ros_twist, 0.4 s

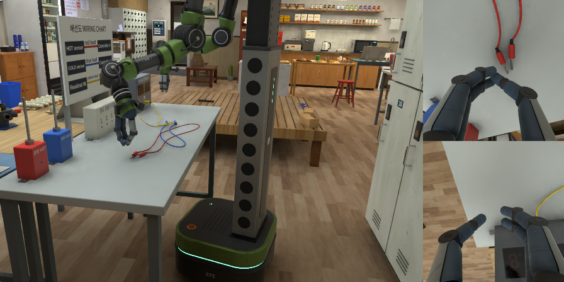R 491 -217 108, 0 0 -100, -20 98 0, 25, tips 0 -22 146, 12 20 147, -12 20 147. L 207 576 59, 0 2 -100, -95 30 1, 0, tips 0 4 144, 12 -3 146, -12 -3 146. Base. Camera -477 1532 437, 34 -89 -31, -93 -37 3

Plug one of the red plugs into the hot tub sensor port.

right_twist: {linear: {x: 0.000, y: 0.000, z: 0.000}, angular: {x: 0.00, y: 0.00, z: 0.00}}
right_gripper: {position: 0.025}
right_thumb: {thumb_x: 0.000, thumb_y: 0.000, thumb_z: 0.000}
right_index: {index_x: 0.000, index_y: 0.000, index_z: 0.000}
right_middle: {middle_x: 0.000, middle_y: 0.000, middle_z: 0.000}
left_twist: {linear: {x: -0.023, y: -0.028, z: -0.024}, angular: {x: 0.00, y: 0.00, z: 0.60}}
left_gripper: {position: 0.024}
left_thumb: {thumb_x: 0.000, thumb_y: 0.050, thumb_z: 0.010}
left_index: {index_x: 0.000, index_y: -0.048, index_z: 0.006}
left_middle: {middle_x: 0.000, middle_y: -0.048, middle_z: 0.006}
cmd_vel: {linear: {x: 0.000, y: 0.000}, angular: {z: 0.000}}
